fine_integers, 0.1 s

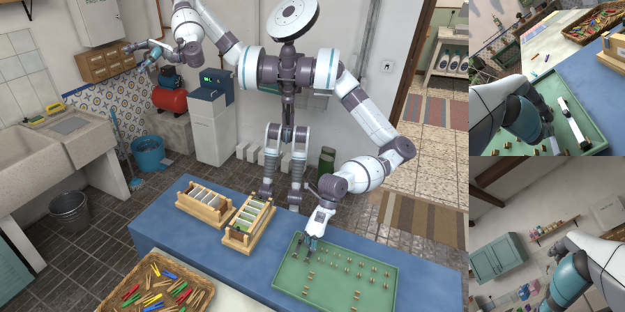R 473 -581 668, 68 -67 -30, -55 -73 39, 119, tips 21 -14 152, 30 130 154, 6 130 155. L 729 233 61, 0 -1 -100, -98 19 0, 3, tips 21 -45 153, 30 -68 155, 6 -69 154. Base. Camera 1494 212 1024, -76 -28 -58, -31 95 -5
47309,-58066,66790,20653,-3711,12740,11900,2129,-1356,15192,2995,12957,15361,573,13025,15452,72869,23294,6096,19951,-24208,68,254,2141,-4515,15304,2960,-6761,15496,567,-6858,15434,0,0,0

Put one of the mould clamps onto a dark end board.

47287,-58063,66813,20650,-3712,12744,11900,2124,-1353,15192,2996,12954,15362,572,13023,15453,72889,23196,9296,19958,-24209,67,0,2230,-5334,15070,2908,-6210,15312,573,-6556,15335,6,1,-1
